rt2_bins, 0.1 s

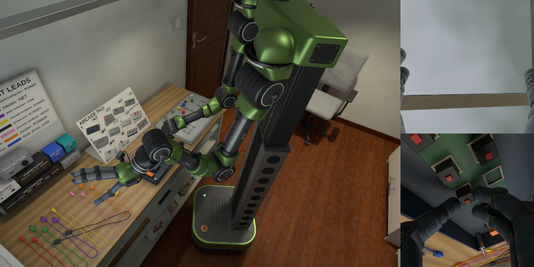R 479 -71 39, 14 38 -91, -67 71 20, 12, tips 0 -16 145, 12 15 147, -12 12 146. L 565 488 564, 87 48 -13, -11 -6 -99, 126, tips 0 75 145, 12 -74 147, -12 -74 147. Base. Camera 277 833 1184, -3 -70 -72, -100 -3 7

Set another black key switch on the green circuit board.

0 128 128 132 127 130 128 219 128 128 128 128 129 128 128 129 128 128 128 128 128 128 128 0 128 128 128 128 128 128 128 128 128 128 128 128
